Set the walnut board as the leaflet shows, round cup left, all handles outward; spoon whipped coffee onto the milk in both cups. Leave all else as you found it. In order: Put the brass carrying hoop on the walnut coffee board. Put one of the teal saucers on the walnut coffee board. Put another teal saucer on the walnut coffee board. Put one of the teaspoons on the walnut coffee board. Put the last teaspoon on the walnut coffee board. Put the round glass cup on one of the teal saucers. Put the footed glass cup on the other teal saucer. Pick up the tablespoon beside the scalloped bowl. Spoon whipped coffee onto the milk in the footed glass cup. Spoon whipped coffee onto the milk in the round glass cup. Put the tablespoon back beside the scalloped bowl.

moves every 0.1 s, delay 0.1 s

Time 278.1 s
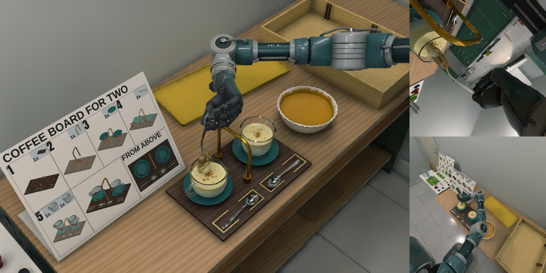C547 R499710456438503421576528442000t514540624i520553625m505551625r488547621l472550609e590692500

hold
hold
Rt499519492m500491495r501497498
hold
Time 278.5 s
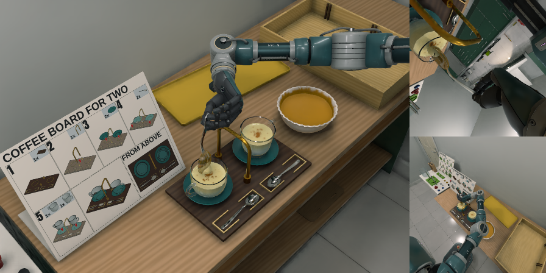C547 R499710455438503421576528442000t514540624i520553625m505551625r488547621l472550609e590692500

hold
hold
hold
hold
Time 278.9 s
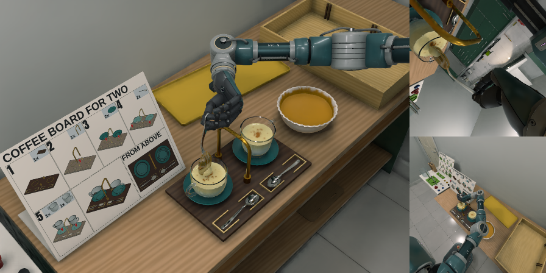C547 R499710455438503421576528442000t515540624i520553625m505551624r488546620l472550609e590692500

hold
hold
hold
R501466499
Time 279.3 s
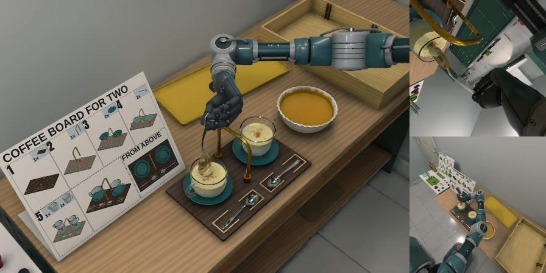C547 R499710455438503421576528442000t515540624i520553625m505551624r488546620l472550609e590692500

R501443499
R501480499
R501535498
R500515498
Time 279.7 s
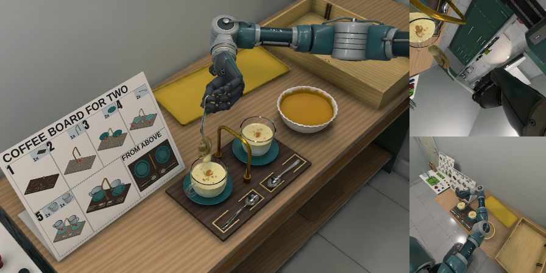C547 R499698456438503421576529442000t515540624i520553625m505551624r488546620l472550609e590688504

R500466498
R502485499t500519492r500499499
R503540498
R501549498
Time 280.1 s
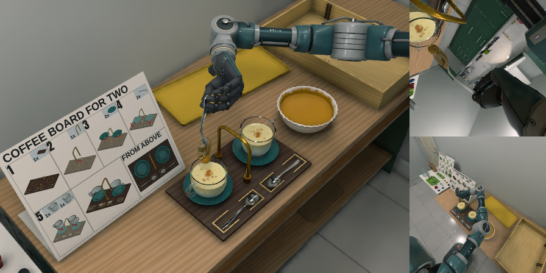C547 R499698455438503421576529442000t515540624i520553625m505551624r488546620l472550609e590688504

R500521498
hold
hold
hold
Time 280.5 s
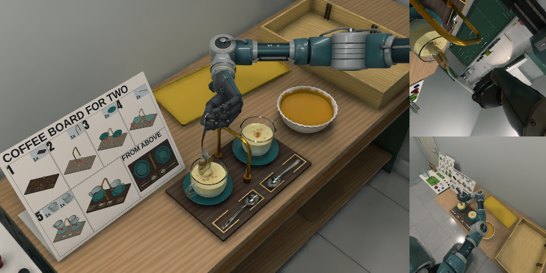C547 R499710456438503421576528442000t515540624i520553625m505551624r488546620l472550609e590693500

hold
hold
hold
hold
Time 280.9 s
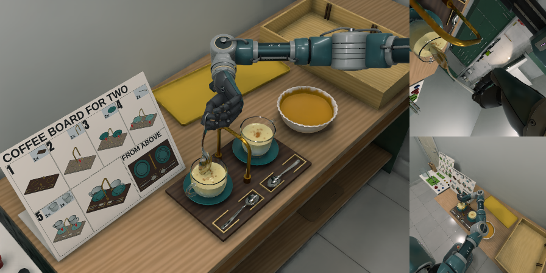C547 R499710456438503421576528442000t515540624i520553625m505551624r488546620l472550609e590693500

hold
hold
hold
hold
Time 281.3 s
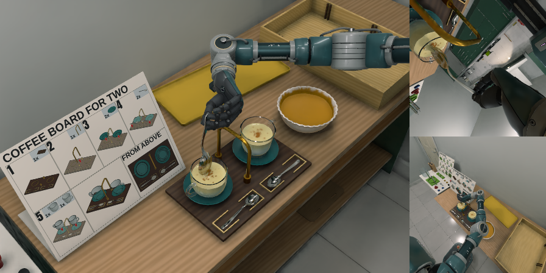C547 R499710456438503421576528442000t515540624i520553625m505551624r488546620l472550609e590693500

hold
Rr499500500
hold
hold
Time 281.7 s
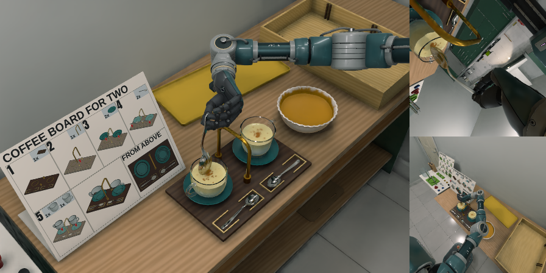C547 R499710456438503421576528442000t515540624i520553625m505551624r488546620l472550609e590693500

hold
hold
hold
hold
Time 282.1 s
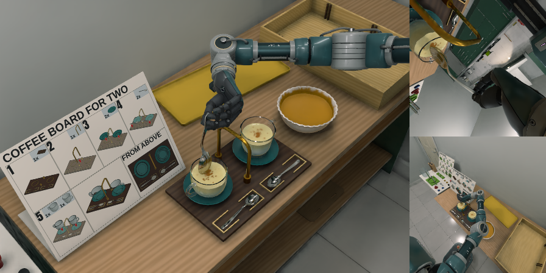C547 R499710456438503421576528442000t515540624i520553625m505551624r487546620l472550609e590693500

R504498495503500503500
R508497491506500507500
R513495488510500510500
R515494486512500512500t498519492m499492496r501499500
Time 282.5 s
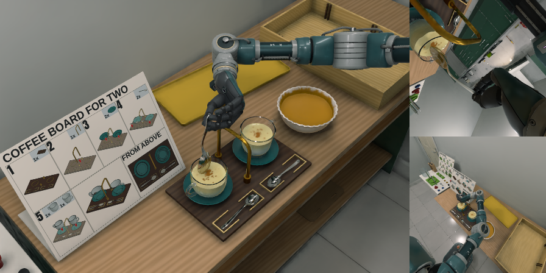C547 R499710455438504421575532442000t515540624i520553625m505551624r487546620l472550609e593694503

R517493484513500514500
R517494483514500515500
R517496483514500515500t499519492i500487494m501495497
R516498483514500515500
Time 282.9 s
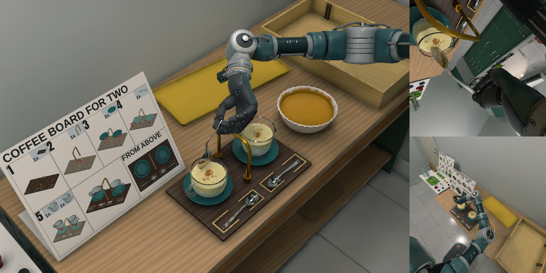C547 R505708449437505422567554450000t514540624i520553625m503551624r488546620l472550609e601695511

R516499484514500514500
R517497486514500514500i499489495
R522488494513497514500
R528477505512493513500
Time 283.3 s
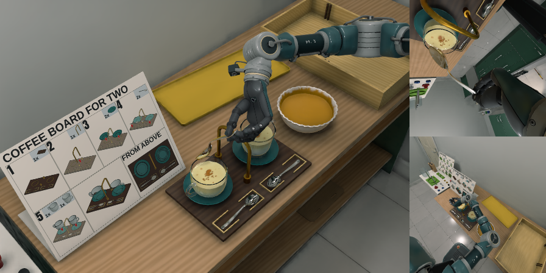C547 R513707442436508424551578465000t515540624i521553625m503551624r488547621l472550609e607694517

R534471516510490512500e522480524
R539471523508490510500
R542476529506491508500
R543483531505492506500
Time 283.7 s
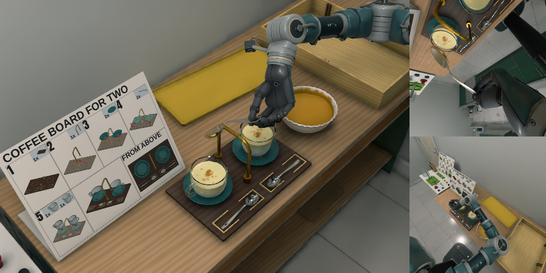C547 R526697448443509418540590482000t515541624i521554625m503551624r488546620l472550609e616686526

R543494533503494504500
R543504534502496502500
R544512534501498501500
R544516533
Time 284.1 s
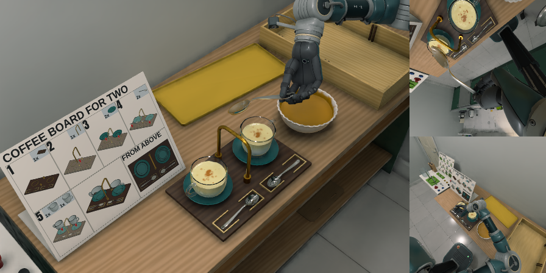C547 R545693462449510415535593490000t515541624i521554625m503551624r488546620l472550609e635685534

R543519532500499501500
R542520531
R541522530501499500500
R542522530501499500500t500519492i499488495m501494497
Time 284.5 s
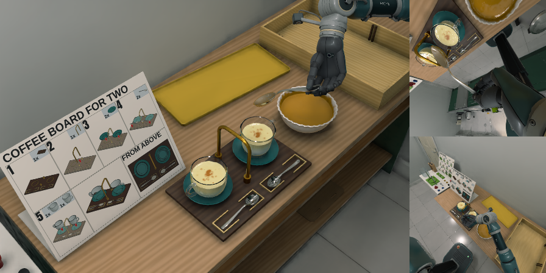C547 R563701476450509414534594490000t515541624i521554625m503551624r488546620l472550609e658685536

R542522530
R542523530501499501500e547482493
R542523529
R541523529501499501500
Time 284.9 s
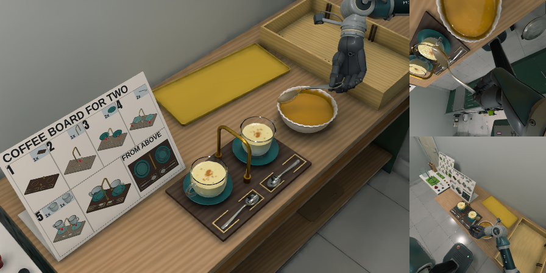C547 R580710489450510414533594492000t515541624i521554625m504551624r488546620l472550609e679680533

R541524528
R538524526
R527528518501499501500
R514533509501499502500
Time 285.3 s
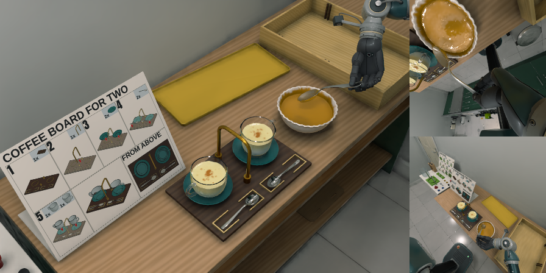C547 R597720501451510413533594492000t515541624i521554625m504551624r488546620l472550609e693673529

R504536502502499502500
R500535499502500502500
R500535498502501502500
R501534498502501502500
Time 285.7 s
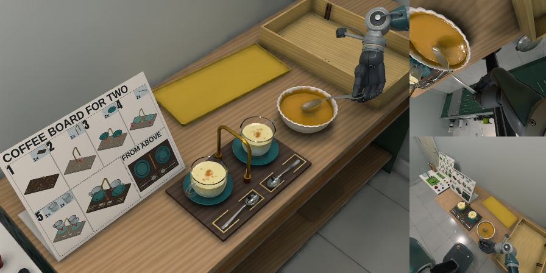C547 R601735504452510413530595494000t515541624i520554625m504551624r488546620l472550609e693676528

R500530498502500503500
R498524499502500504500
R496517501504500505500
R496511501505500506500
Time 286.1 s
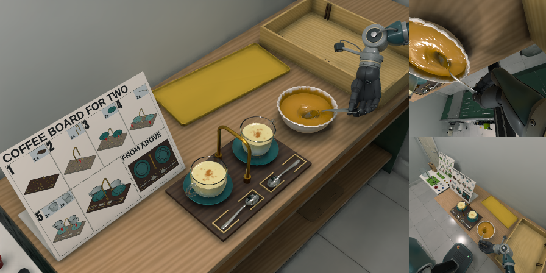C547 R601747504451510413526597496000t515541624i520554625m504551624r488546620l472550609e691682528

R496506501505501508500
R498503500506501509500t501518493r500498499
R502497498508500512500t500518492i500487494r500499500
R506492495509500515500
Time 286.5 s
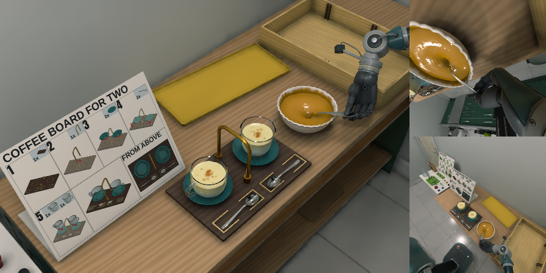C547 R599751505450510414515599503000t515541624i520554625m504551624r488545620l472550609e692682527

R508490493510500517500
R508490494510500517500i498488495r500501500
R506488495509500515500
R504487496508500513500
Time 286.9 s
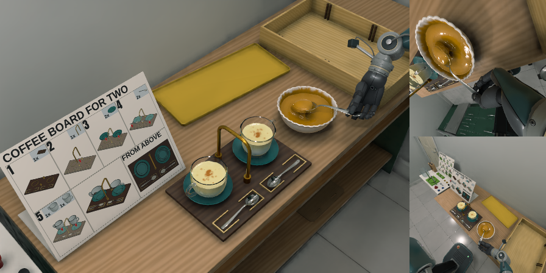C547 R602748503448511415493598517000t516541624i522554625m504550624r488545620l472550609e699675525

R503488497506500510500i499486494
R502491497504500507500
R501494498502500504500
Rt498518493i498488495
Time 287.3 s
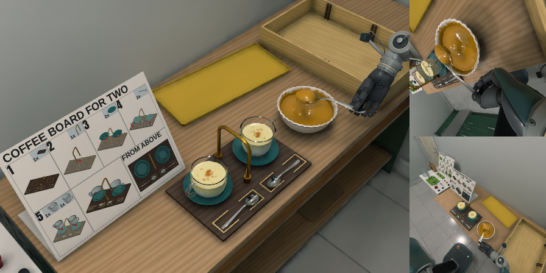C547 R603743503446511416479594525000t516541624i523554625m504550624r488546620l472550609e703668524

hold
hold
hold
hold
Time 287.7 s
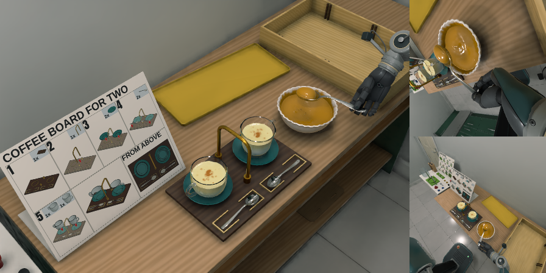C547 R604743503446510416478594526000t516541624i522555625m504550624r488546620l472550609e703668524

hold
hold
hold
hold
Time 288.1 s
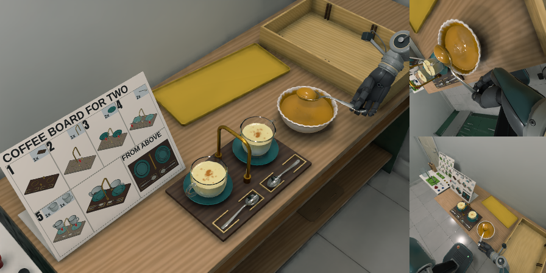C547 R604743503446510416478594526000t516541624i522555625m504550624r488546620l472550609e703668524

hold
Ri498487494
hold
hold
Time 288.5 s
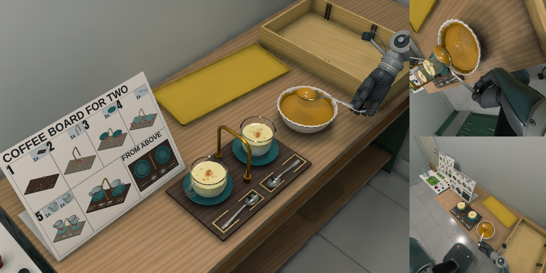C547 R604743503446510416478594526000t516541624i522555625m504550624r488546620l472550609e703668524

hold
hold
hold
hold
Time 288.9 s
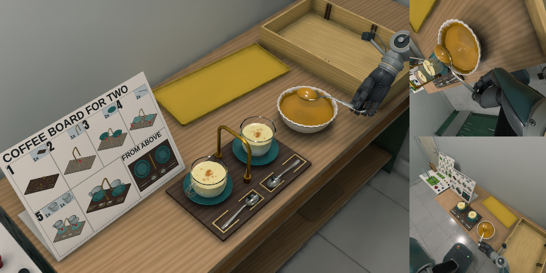C547 R604743503446510416478594526000t516541624i522555625m504550624r488546620l472550609e703668524

hold
hold
hold
hold
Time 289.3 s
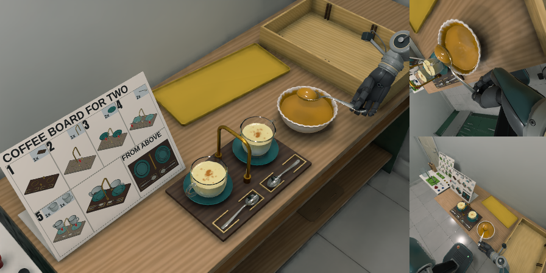C547 R604743503446510416478594526000t516541624i522555625m504550624r488546620l472550609e703668524

hold
hold
hold
hold
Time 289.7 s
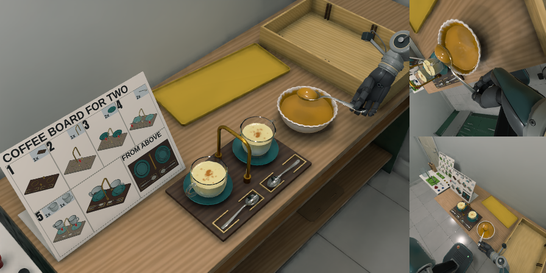C547 R604743503446510416478594526000t516541624i522555625m504550624r488546620l472550609e703668524

hold
hold
Rt497518492i498486494
hold
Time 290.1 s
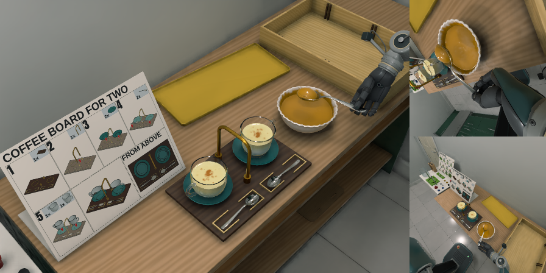C547 R604743503446510416478594526000t516541624i522555625m504550624r488546620l472550609e703668524

hold
hold
hold
hold
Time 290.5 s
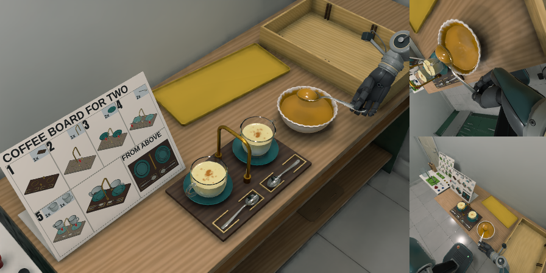C547 R604743503446510416478594526000t516541624i522555625m504550624r488546620l472550609e703668524

hold
hold
hold
hold
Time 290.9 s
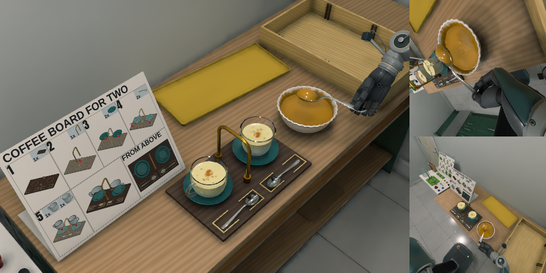C547 R604743503446510416478594526000t516541624i522555625m504550624r488546620l472550609e703668524

hold
hold
hold
hold
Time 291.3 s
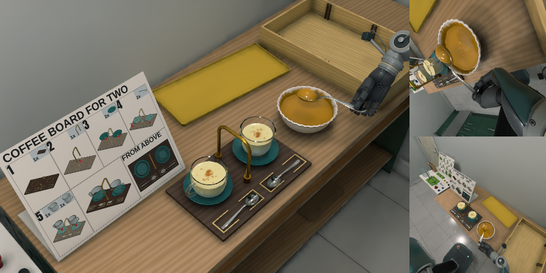C547 R604743503446510416478594526000t516541624i522555625m504550624r488546620l472550609e703668524

hold
hold
hold
hold
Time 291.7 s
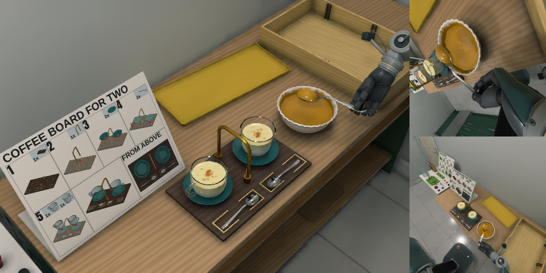C547 R604743503446510416478594526000t516541624i522555625m504550624r488546620l472550609e703668524

hold
hold
hold
Rt496517492
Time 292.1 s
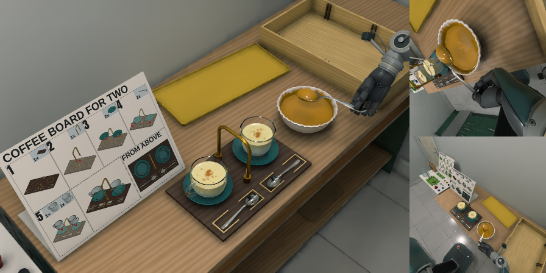C547 R604743503446510416478594526000t516541624i522555625m504550624r488546620l472550609e703668524

hold
hold
hold
hold
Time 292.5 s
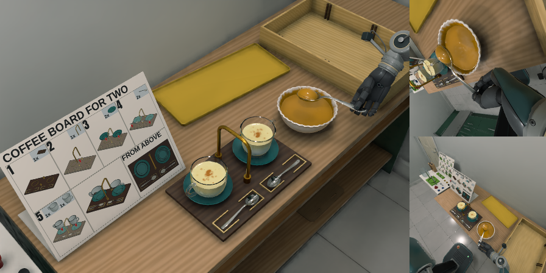C547 R604743503446510416478594526000t516541624i521555625m504550624r488546620l472550609e703668524

hold
hold
hold
hold
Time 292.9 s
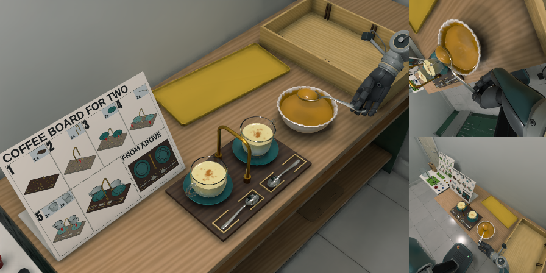C547 R604743503446510416478594526000t516541624i521555625m504550624r488546620l472550609e703668524

hold
R498494496502500504500
R494487493504499506500
R484483483504499505500
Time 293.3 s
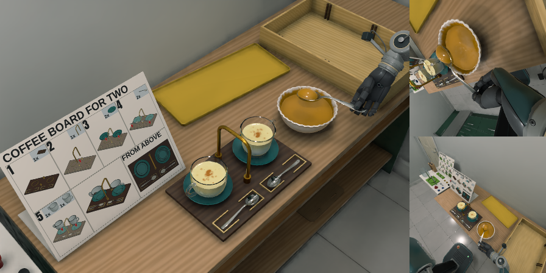C547 R603742502446510417476593527000t516541624i521555625m504550624r488546620l472550609e703667524

R473482473
R465483467
R463483467
R462484467500501499500
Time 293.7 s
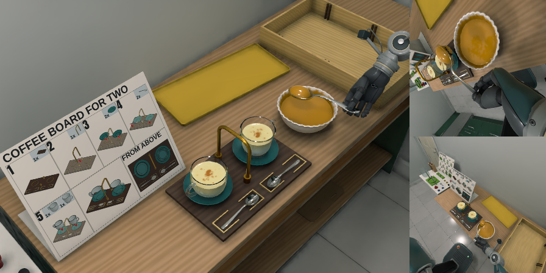C547 R594735493446510416472591529000t516541624i521555625m504550624r488546620l472550609e701671525

R462485466e472527509
R461489466499500498500
R460493467499500498500
R461498469497501495500
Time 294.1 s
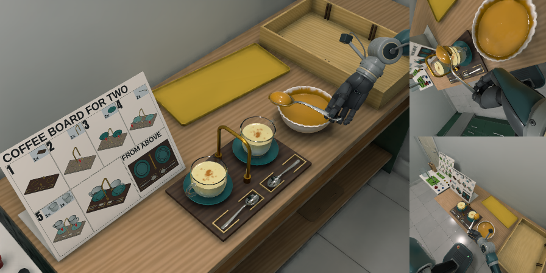C547 R578729480446510416473592528000t516541624i521555625m504550624r488546620l472550609e690683528

R465498472496501493500
R476494483494500489500
R488488494492500485500
R494484502490500483500
